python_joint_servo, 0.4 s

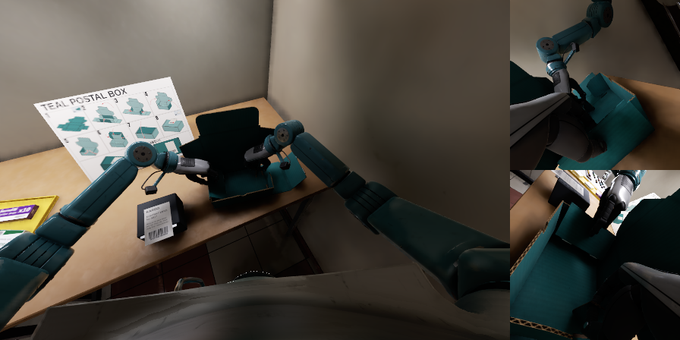R joints 44 14 -41 78 54 -72 -40, 508 -50 881, 3 -6 -100, 29 96 -4, 0, tips 18 35 106, 20 50 107, 7 45 62. L joints 37 36 -40 92 84 -65 -54, 453 124 906, 4 -19 -98, -15 97 -20, 4, tips 14 -39 124, 15 -72 124, 6 -45 63. Torso joints 369. Base. Head -6 54. Camera 117 -6 1416, 59 -6 -81, -10 -99 0
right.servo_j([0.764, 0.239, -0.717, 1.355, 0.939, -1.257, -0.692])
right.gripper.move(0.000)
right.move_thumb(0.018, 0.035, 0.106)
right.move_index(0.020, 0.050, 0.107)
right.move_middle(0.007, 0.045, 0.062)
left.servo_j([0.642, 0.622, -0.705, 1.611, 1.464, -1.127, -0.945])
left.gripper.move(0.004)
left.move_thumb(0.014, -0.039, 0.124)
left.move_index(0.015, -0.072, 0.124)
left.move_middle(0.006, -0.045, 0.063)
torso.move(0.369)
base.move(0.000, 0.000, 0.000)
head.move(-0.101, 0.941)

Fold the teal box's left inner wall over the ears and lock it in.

right.servo_j([0.756, 0.234, -0.722, 1.321, 0.943, -1.241, -0.718])
right.move_thumb(0.021, 0.056, 0.093)
right.move_index(0.024, 0.032, 0.092)
right.move_middle(0.007, 0.045, 0.063)
left.servo_j([0.524, 0.585, -0.587, 1.485, 1.701, -1.073, -1.248])
left.gripper.move(0.000)
left.move_thumb(0.020, -0.078, 0.102)
left.move_index(0.020, -0.041, 0.113)
torso.move(0.368)
